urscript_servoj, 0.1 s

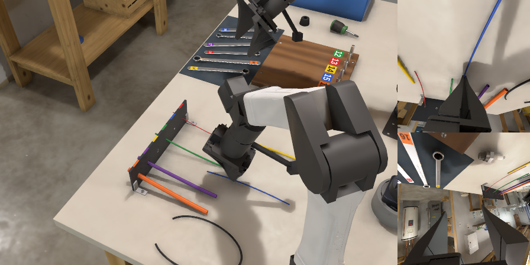R joints 5 8 106 24 54 -35, 480 -182 129, 49 63 -60, -81 59 -3, 75. L joints 36 8 121 35 105 43, 325 124 13, 36 5 -93, -15 99 0, 2. Camera 56 643 780, 39 -56 -73, -83 -56 -2
servoj([0.0921, 0.1368, 1.8517, 0.4194, 0.9464, -0.6137]) # right
rq_move(0) # right
servoj([0.6316, 0.1313, 2.1193, 0.6177, 1.8293, 0.7501]) # left
rq_move(247) # left

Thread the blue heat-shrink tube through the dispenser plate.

servoj([0.6317, 0.1278, 2.0922, 0.6674, 1.8293, 0.7500]) # left
rq_move(250) # left
